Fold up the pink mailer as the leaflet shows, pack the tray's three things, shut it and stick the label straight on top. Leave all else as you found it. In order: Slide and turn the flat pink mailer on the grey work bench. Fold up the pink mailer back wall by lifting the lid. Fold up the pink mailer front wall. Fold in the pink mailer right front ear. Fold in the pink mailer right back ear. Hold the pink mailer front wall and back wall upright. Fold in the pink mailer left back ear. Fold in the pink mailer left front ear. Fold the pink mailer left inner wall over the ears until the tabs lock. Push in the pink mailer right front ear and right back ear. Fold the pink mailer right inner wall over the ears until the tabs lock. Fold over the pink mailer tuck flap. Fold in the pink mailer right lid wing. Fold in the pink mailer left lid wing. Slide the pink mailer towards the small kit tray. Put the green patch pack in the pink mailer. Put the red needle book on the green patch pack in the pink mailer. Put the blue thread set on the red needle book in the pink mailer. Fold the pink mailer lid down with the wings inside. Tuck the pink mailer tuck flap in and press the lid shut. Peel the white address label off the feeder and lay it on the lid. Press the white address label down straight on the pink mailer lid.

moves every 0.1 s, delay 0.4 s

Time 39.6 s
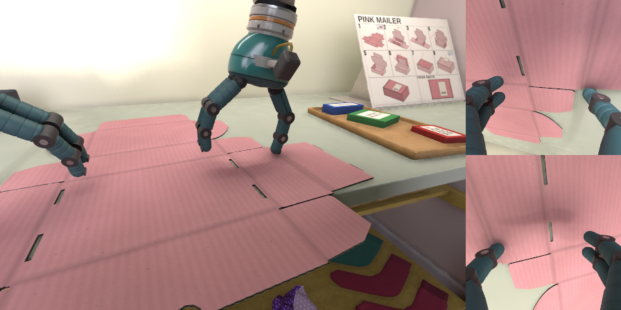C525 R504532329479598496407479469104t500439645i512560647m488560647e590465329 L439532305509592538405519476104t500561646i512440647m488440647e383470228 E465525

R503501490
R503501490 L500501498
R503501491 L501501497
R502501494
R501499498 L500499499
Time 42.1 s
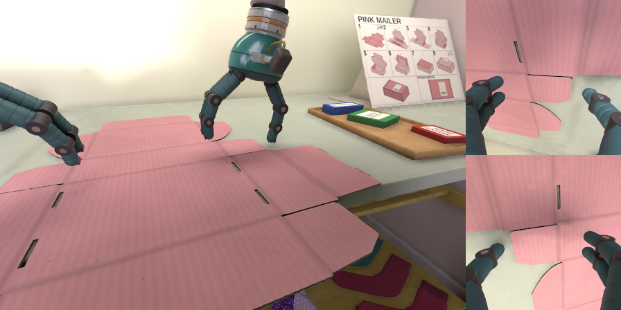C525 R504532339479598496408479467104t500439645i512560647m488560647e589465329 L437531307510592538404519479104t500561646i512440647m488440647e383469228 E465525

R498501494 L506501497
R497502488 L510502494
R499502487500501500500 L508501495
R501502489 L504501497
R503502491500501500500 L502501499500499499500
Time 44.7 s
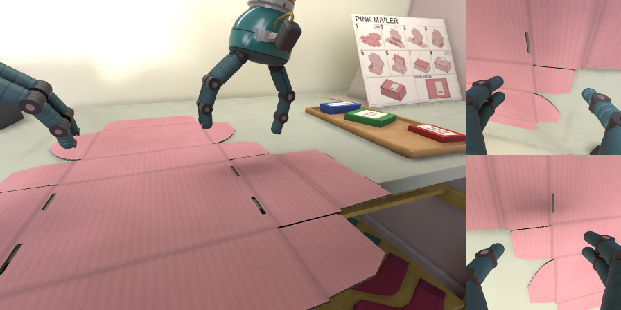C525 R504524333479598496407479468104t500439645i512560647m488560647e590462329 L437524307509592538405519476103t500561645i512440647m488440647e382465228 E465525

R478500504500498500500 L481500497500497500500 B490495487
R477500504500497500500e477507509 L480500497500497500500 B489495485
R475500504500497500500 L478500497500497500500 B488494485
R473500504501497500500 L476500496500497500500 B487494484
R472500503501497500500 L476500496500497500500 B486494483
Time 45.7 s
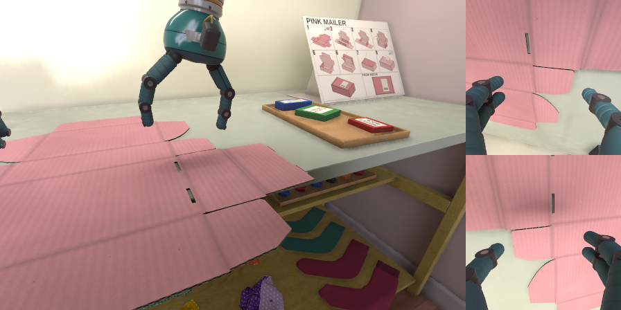C525 R480524337480598494411480459104t500439645i512560647m488560647e566471338 L416524304505592539408520466103t500561645i512440647m488440647e377464216 E465525

R470500502501497500500 L475501493500497500500 B486494482
R470499501500496500500 L475500493500496500500 B486494483
R470500501500496500500 L475500493500496500500 B486494483
R472500500500497501500 L477500493500497501500 B487494483
R475501500500497501500 L479500493500497501500 B488494484
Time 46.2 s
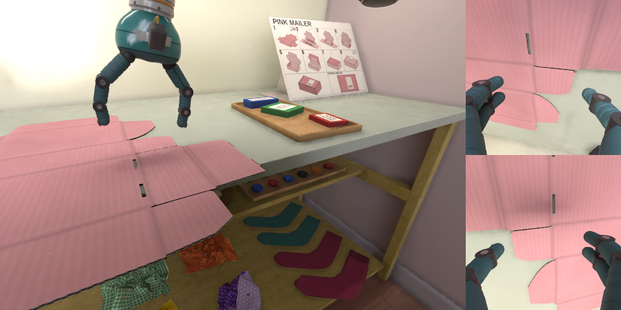C525 R461524338480598493415479452104t500439645i512560647m488560647e546475339 L400524300503592539411520459103t500561645i512440647m488440647e375462207 E465525

R476501500501497500500 L480500494500497500500 B489495485
R478500499501498500500 L481500494500497500500 B489495487
R480499499500498500500 L483500494500498500500 B490496488
R483500499500498500500 L486500495500498500500 B492496490
R485500499500498500500 L488500496500498500500 B493497491
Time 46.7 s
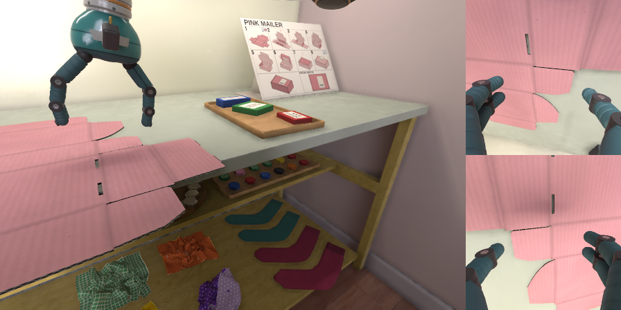C525 R446524338481598491418479447104t500439645i512560647m488560647e531475336 L387524297500592539414519453103t500561645i512440647m488440647e374461200 E465525

R487501500 L490501497500498500500 B494497493
R491500499500499500500 L492501497 B495498494
R494499499 L495500498 B497499496
R496500500
L499500500
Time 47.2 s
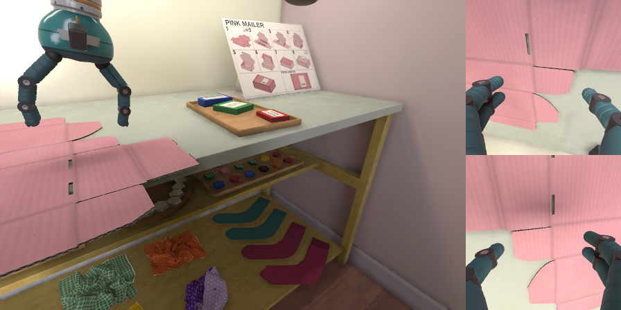C525 R437524338482598490420479444104t500439645i512560647m488560647e521475333 L380524294498592539416520450103t500561645i512440647m488440647e373461197 E465525

L499500500
hold
hold
E507500
E528500
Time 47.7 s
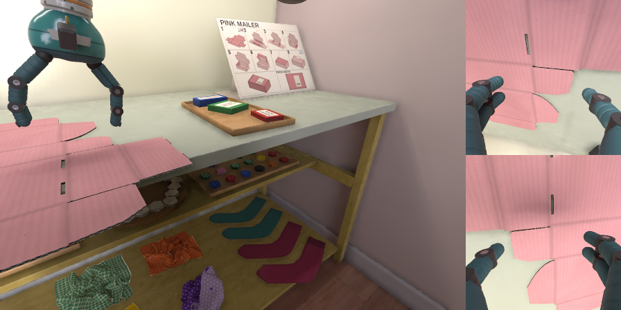C525 R435524337482598490420479444104t500439645i512560647m488560647e519474332 L378524293498592539416519450103t500561645i512440647m488440647e373461196 E465525

E559500
E593501
E618501
E630501
E627501
E608501
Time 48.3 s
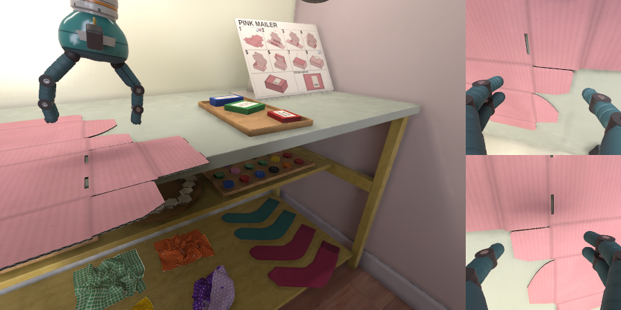C525 R447524344481598492415479452104t500439645i512560647m488560647e530475330 L386524306502592539411519459103t500561645i512440647m488440647e371461210 E471525

E577501
hold
hold
hold
hold
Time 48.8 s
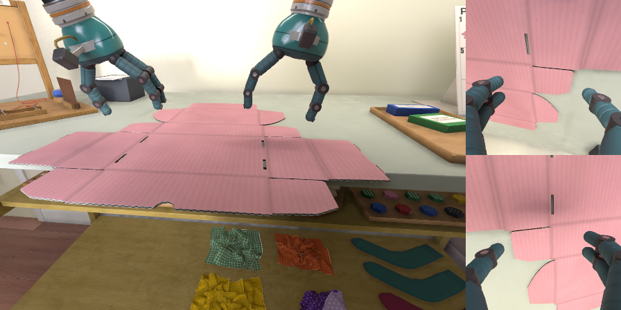C525 R530524352480598506403479514104t500439645i512560647m488560647e588474291 L458523359525592530404519522103t500561645i512440647m488440647e388461292 E509525

hold
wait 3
Le499512500
Le499522500
Le499524499
L500500500e500523499
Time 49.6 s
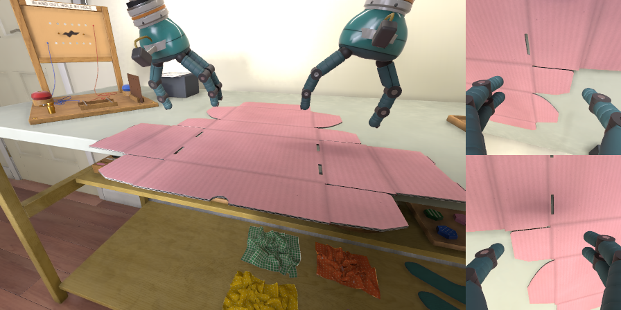C525 R548524347481598509406479528104t500439645i512560647m488560647e596474277 L478523364530592526409519535103t500561645i512440647m488440647e399461308 E517525

Le501523499
Le503524499
L501500500e504525499
Le506526499
Le507527498
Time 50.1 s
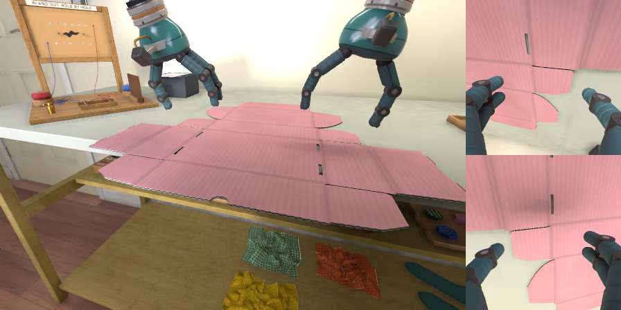C525 R548523347481598509406479528104t500439645i512560647m488560647e596474277 L478523364530592526409520535103t500561645i512440647m488440647e398471308 E517525

L500500500e509527498
Le511528498
Le509520498
L500500500
hold
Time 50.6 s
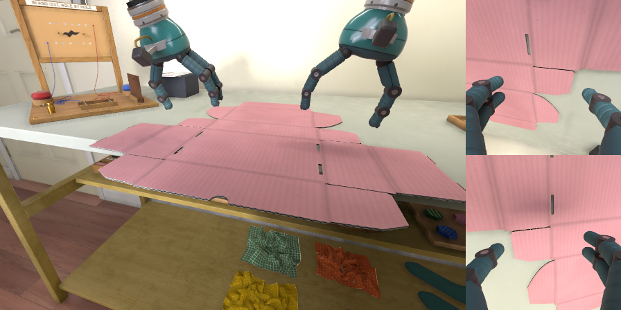C525 R548523347481598509406479528104t500439645i512560647m488560647e596474277 L478523364530592526409520536103t500561645i512440647m488440647e401485307 E517525

hold
hold
R505494504506502504500t500502500i500498500m500498500 L512494483503505505500
R510489507513503509500t500510500i500490500m500490500 L523489466507511510500
R514487508516503510500t500512500i500488500m500488500 L526488460508513512500
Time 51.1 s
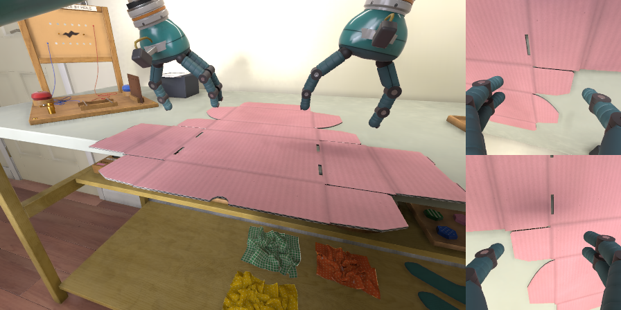C525 R548524347481598509406479528104t500439645i512560647m488560647e596474277 L478524364530592526409519535103t500561645i512440647m488440647e404493306 E517525

R513488508515504510500t500510500i500488500m500488500 L523491459507512511500
R512489507513504511500t500506500i500488500m500488500 L516497456505512510500
R513491504512504512500t500504500i500489500m500489500 L509503454503512510500
R516493500509504514500t500505500i500495500m500495500 L504509452502512509500e503493504
R519496495505503516500t500507500i500495500m500495500 L501513452501512508500e501493503
